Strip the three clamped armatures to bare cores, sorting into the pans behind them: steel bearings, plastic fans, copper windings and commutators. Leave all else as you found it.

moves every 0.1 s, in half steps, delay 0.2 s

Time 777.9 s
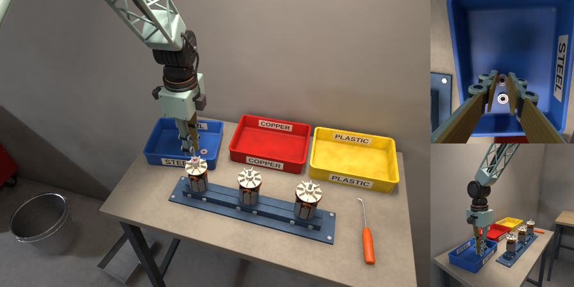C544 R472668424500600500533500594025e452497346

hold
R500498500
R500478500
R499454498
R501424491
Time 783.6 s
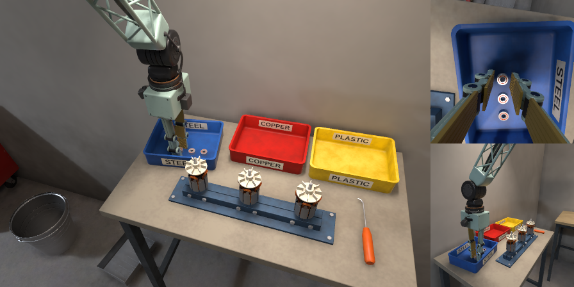C544 R462668425500600500533500594033e445497347

R500478500
R499452498
R503420491
R507404483498500501537
R514396466
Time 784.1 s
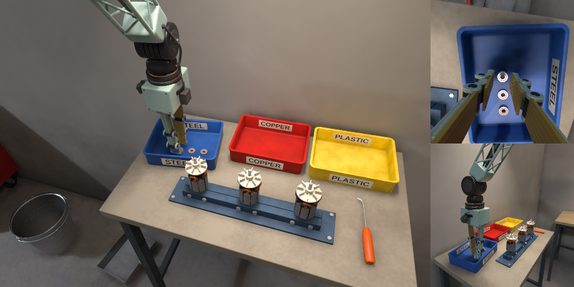C544 R462662425500600501533499594034e445493345

R522400449
R528408437
R532416429498500501500
R533424420
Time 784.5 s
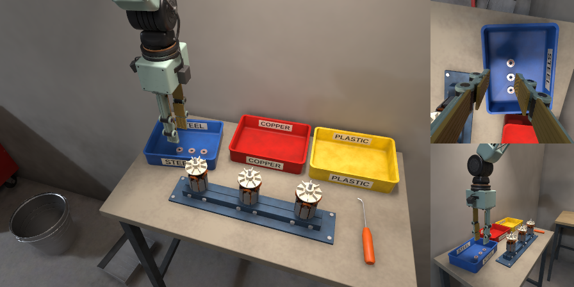C544 R466641417500600501533499594058e445478334

R535430413
R541442410
R541458405
R539492410
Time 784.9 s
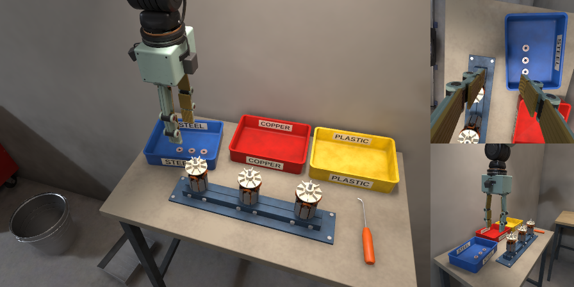C544 R473625400500600502533498594071e447461318

R533528425
R522568455
R510586478
R502578493
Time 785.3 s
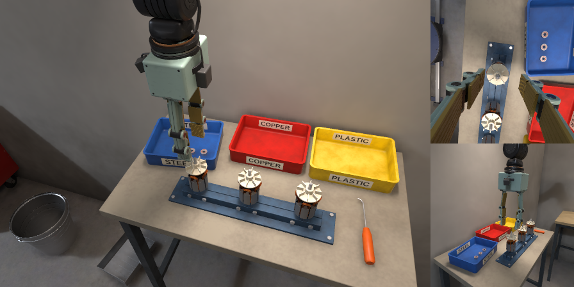C544 R480626384500600502533498594071e451453307

R501554497
R499524498
R500508500
hold
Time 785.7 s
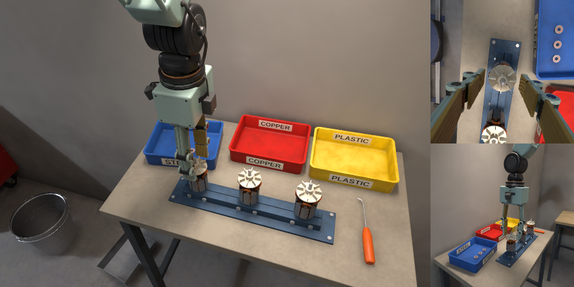C544 R481640382500600500533500594071e455461315

hold
R500502500500500500460
R500500500500500500460
R500500500500500500460
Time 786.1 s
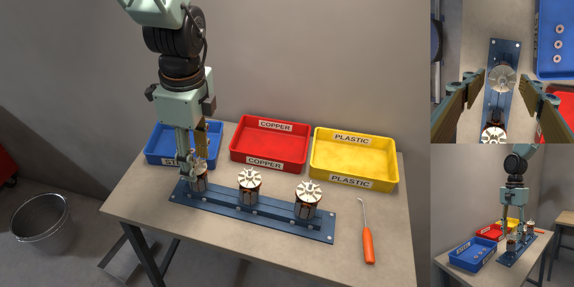C544 R481640382500600500533500594071e455461315

R500500500500500500460
R500500500500500500460
R500500500500500500490
R500498500500500500490
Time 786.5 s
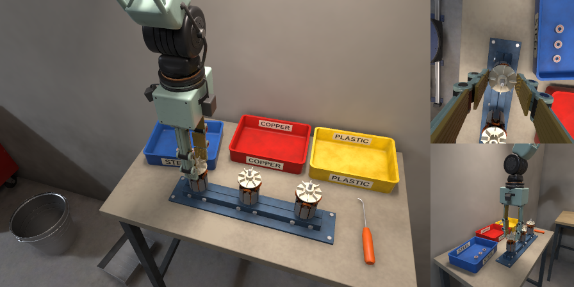C544 R481640382500600500533500594055e455461315

R500486500500500500490
R500468500
R500436500
R499416498
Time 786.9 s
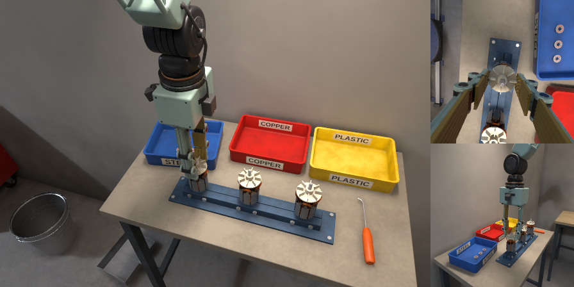C544 R481640382500600500533500594054e455461315

R504424501
R514436504
R544454513
R574478521
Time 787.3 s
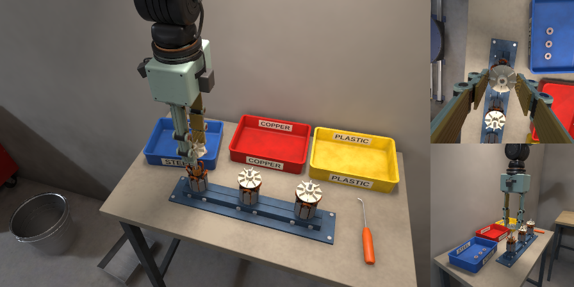C544 R481623382500600501533499594054e452453307

R597500528
R606514531
R608520531
R608526531
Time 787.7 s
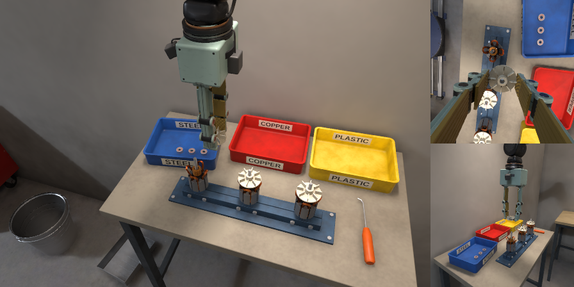C544 R497619387499600499533501594054e459455306

R608530531
R608534531
R606536529
R604538530
